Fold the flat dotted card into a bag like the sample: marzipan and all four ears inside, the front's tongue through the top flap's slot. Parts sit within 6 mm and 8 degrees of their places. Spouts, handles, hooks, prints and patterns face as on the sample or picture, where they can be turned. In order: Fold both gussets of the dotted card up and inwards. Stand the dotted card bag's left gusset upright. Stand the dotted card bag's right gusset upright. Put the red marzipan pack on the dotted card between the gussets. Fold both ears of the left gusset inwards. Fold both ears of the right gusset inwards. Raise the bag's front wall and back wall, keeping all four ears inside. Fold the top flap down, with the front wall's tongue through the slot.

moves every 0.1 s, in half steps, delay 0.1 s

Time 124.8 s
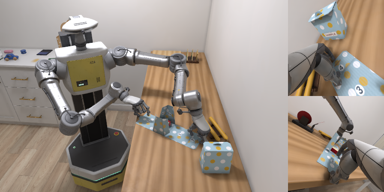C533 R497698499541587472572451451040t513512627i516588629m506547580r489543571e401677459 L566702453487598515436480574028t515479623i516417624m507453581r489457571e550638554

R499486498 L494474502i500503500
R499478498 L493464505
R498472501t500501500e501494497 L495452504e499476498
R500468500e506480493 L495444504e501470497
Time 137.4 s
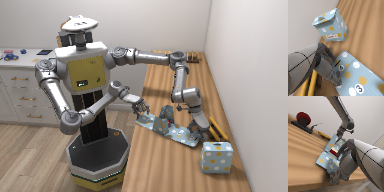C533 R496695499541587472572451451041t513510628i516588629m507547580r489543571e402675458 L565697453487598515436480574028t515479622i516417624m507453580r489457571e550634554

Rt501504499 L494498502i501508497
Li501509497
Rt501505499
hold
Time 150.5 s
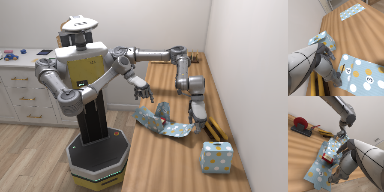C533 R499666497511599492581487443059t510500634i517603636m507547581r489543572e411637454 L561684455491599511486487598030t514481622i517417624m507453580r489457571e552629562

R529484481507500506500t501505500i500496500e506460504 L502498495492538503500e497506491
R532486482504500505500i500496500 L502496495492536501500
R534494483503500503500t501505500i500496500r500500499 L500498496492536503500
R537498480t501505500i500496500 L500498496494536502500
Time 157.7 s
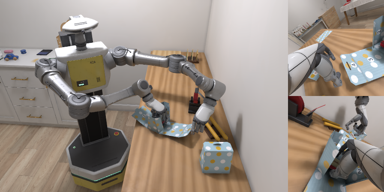C533 R521698486506600496582493443034t513516634i516585635m507547577r489544568e417651461 L563684450492600503553502585030t514481622i517417624m507453580r489457571e548636548

hold
hold
Rm500500501r500500501
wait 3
R496492501
R496484501
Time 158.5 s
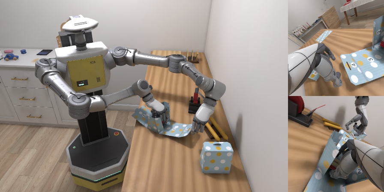C533 R521698486506600496582493443035t513516634i516586635m507547580r489543571e417651461 L563684450492600503553502585030t514481622i517417624m507453580r489457571e548636548

R498468501t500498500i500502500
R498450501
R498442501t500496500i500504500
R496444501e504466499
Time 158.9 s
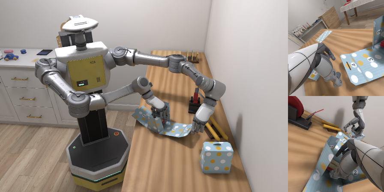C533 R521692486506600496582493444036t513515634i516587635m507547580r489543571e417647460 L563684450492600503553502585030t514481622i517417624m507453580r489457571e548636548

R496446501t500497500i500503500e504464499
R496448501t499496500i500504500
R498454501
R498466501
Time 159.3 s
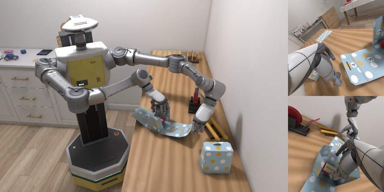C533 R520680486506600496582493444043t512511634i516591635m507547580r489543571e418640460 L563684451492600503553502585030t514481622i517417624m507453580r489457571e548636548

R498480501
hold
hold
R496498501
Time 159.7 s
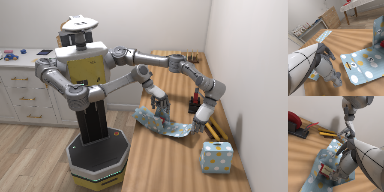C533 R521676487506600496582493444045t512509634i516593635m507547580r489543571e418638460 L563684450492600503553502585030t514481622i517417624m507453580r489457571e548636548

hold
R496490501
R498476501
R486460503500502496500
R464446507502508489500
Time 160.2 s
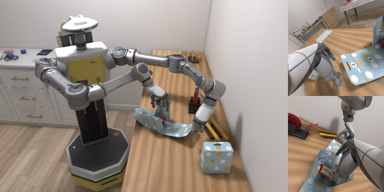C533 R520672487507600496582492443045t512509634i516593635m507547580r489543571e417636459 L563684451492600503553502585030t514481622i517417624m507453580r489457571e548636548

R441454513504512482500t499496500i500504500e465498468
R425478517506516476500i500505500
R418496520507518474500i500503500
R416502521507520474500t499496499i500504500
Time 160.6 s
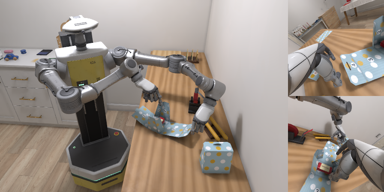C533 R508665489521598498574483435051t511505634i516597635m507547580r489543571e410637454 L563684450492600503553502585030t514481622i517417624m507453580r489457571e548636548

R423506518507520472500
R431510511505522473500t499494500i500506500
R441516503505524473500e469552490
R450520497507524472500e470554494
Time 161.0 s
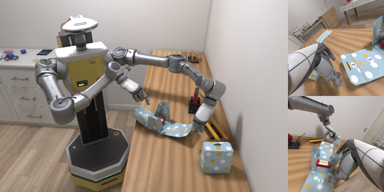C533 R492667492544590497555470422061t510499634i516604635m507547580r489543571e400651448 L563684451492600503553502585030t514481622i517417624m507453580r489457571e548636548

R457522493505524473500t500499500e473554497
R462522490505524473500t500497500i500503500e477556502
R466524489505526473500e481556507
R468526488505526473500e482556509
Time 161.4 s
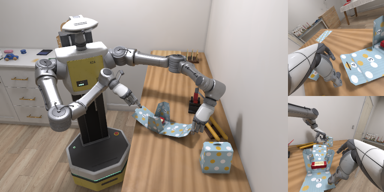C533 R486671489559581492537465414065t510496634i516606635m507547580r489543571e396659448 L563684450492600503553502585030t514481622i517417624m507453580r489457571e548636548

R468528488504524471500t500498500i500502500e478556510
R466534489504524471500t500498500e477558513
R469540492502520478500t499497500i500502500e479552512
R476546498501512487500t499496499i500503499e478544510
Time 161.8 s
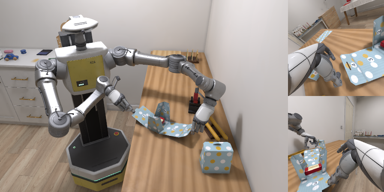C533 R480677486572567483513463408069t509493634i516609635m507547580r489543571e391672450 L563684450492600503553502585030t514481622i517417624m507453580r489457571e548636548

R484542502502506493500e481532507
R488530502e487518505
R492518503
hold
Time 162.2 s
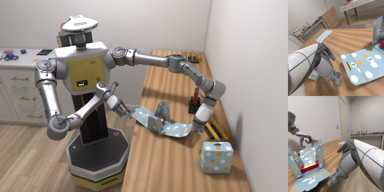C533 R477685486574564480507463407073t509490633i516610635m507547580r489543571e388679452 L563684450492600503553502585030t514481622i517417624m507453580r489457571e548636548

hold
hold
R499502498 L494504502
R503508497 L491512505
R508512493 L489520506
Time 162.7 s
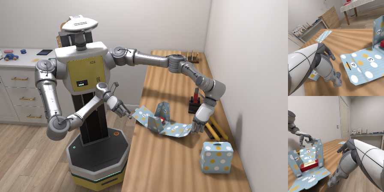C533 R477686486574564480507463407073t509490633i516610635m507547580r489543571e387679452 L563685451492600503553502585030t514481622i517417624m507453580r489457571e548636548

R514512491 L489526506
R515508488 L490530508
R515504488 L492526507
R512496491e503490497 L490514508
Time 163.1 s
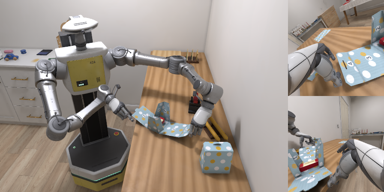C533 R480689484574564480507463407073t509490633i516610635m507547580r489543571e387680452 L561691452492600503553502585030t514481622i517417624m507453580r489457571e549639550

R507488495e507484495 L488500507
R503482497 L486480509
R503476497 L481466511
R507470495 L474454516e506472517
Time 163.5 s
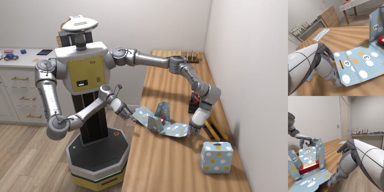C533 R483686482574564480507463407073t509490633i516610635m507547580r489543571e388677451 L559690453492600503553502585030t514481622i517417624m507453580r489457571e550639554

R510466492 L470448522t500501501
R515462488 L461444527
R519462487 L454446530
R523464483e515472494 L450448533
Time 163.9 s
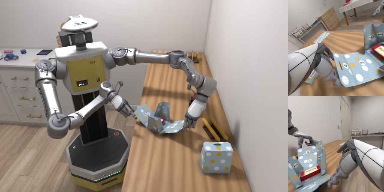C533 R485680480574564480507463407073t509490633i516610635m507547580r489543571e389674451 L553681457492600503553502585031t514482623i517417624m507453580r489457571e551633560

R527468481e515470494 L449454534
R530474478e511476496 L447460535
R530478478e510480498 L446466537
R530484478 L446474537t500499499
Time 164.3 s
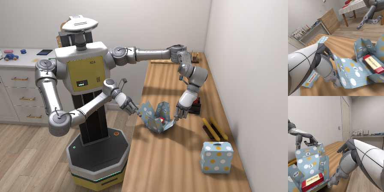C533 R492674476574564480507463407073t509489633i516610635m507547580r489543571e392669449 L543672464492600503553501585031t514482623i517417624m507453580r489457571e553627569

R532486477t500501500 L446480537
R530492478 L447486535
R527494479 L452490533
R520494484e508486499 L462494525
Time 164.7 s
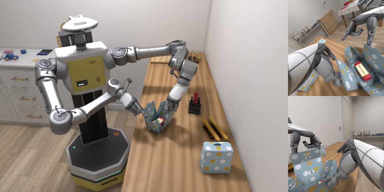C533 R500671471574564480507463407073t509489633i516610635m507547580r489543571e395666450 L530667473492600503553502585030t514481622i517417624m507453580r489457571e553623579

R513496489e506490500 L471498519
R510498492t500502500e505496502 L474500516
R510498492 L478500515t500501501
L486500509
